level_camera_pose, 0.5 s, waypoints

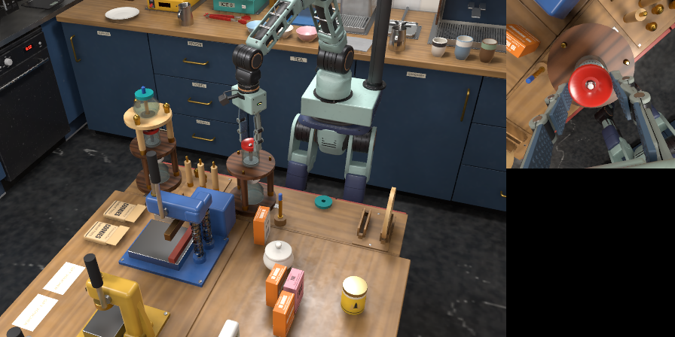R -36 921 1373, -1 100 0, -64 -1 77, 57. Base. Camera 1172, -2 60 80, 100 3 0
R491730593499600500436499577057 B500500500

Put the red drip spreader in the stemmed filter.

R491733593499600500436500577049
